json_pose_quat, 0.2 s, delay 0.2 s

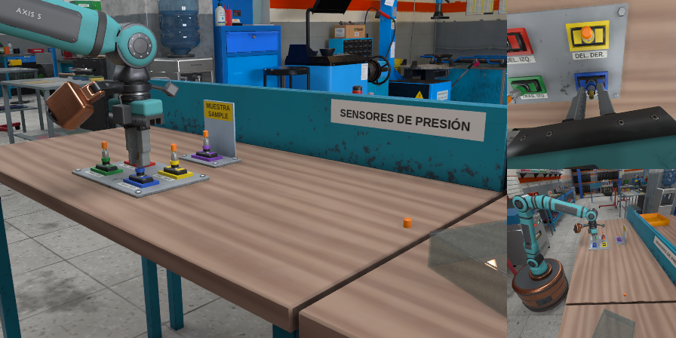R 715 167 59, 0 0 -100, 51 -86 0, 21. Camera 543 -873 296, 36 90 -25, 92 -38 -2
{"arm": {"position": [0.715, 0.167, 0.059], "rotation": [0.002, -0.964, -0.266, 0.000], "gripper": 0.021}}

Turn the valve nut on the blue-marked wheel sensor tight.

{"arm": {"position": [0.716, 0.167, 0.058], "rotation": [0.001, -0.742, -0.671, 0.002]}}
